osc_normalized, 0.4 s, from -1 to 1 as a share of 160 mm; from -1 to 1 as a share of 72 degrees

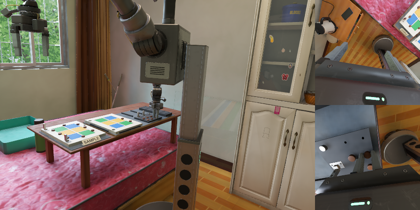R 239 -494 820, 1 0 -100, -93 37 0, 21. L 420 506 1311, 0 0 -100, 0 -100 0, 110. Base. Camera -243 1154 1337, 27 -93 -24, -96 -29 5

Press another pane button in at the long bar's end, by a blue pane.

[0.001, 0.000, 0.035, 0.001, 0.003, 0.000, 1.00, 0.000, 0.000, 0.000, 0.000, 0.000, 0.000, -1.00, 0.000, 0.000, 0.000]
